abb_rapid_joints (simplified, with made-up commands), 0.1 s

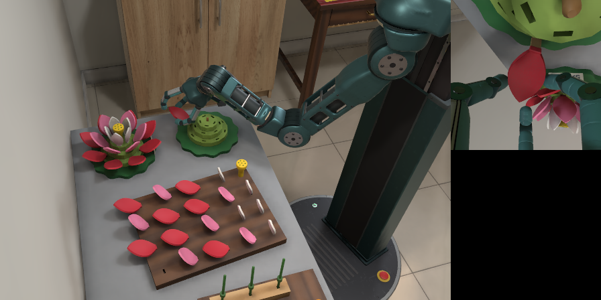R joints 46 26 100 -36 -96 -77, 425 -434 90, 49 -42 -76, 80 57 19, 51, tips 0 -35 153, 30 17 152, -29 17 153. Torso joints 569. Base. Camera 913 504 1057, -40 -55 -74, -83 56 3
MoveAbsJ [45.7,26.1,100.3,-35.8,-95.9,-77.0], v10, fine, tool0;
g_MoveTo 51.5;
Set_thumb [0.0,-34.5,152.9];
Set_index [29.9,17.3,152.2];
Set_middle [-28.7,16.5,152.6];
Set_torso [569.3];
Set_base [0.0,0.0,0.0];

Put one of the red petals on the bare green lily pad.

MoveAbsJ [45.8,26.0,99.6,-35.7,-95.4,-76.7], v40, fine, tool0;
g_MoveTo 48.9;
Set_thumb [0.0,-32.6,152.2];
Set_index [27.4,16.0,152.2];
Set_middle [-28.8,16.0,152.6];
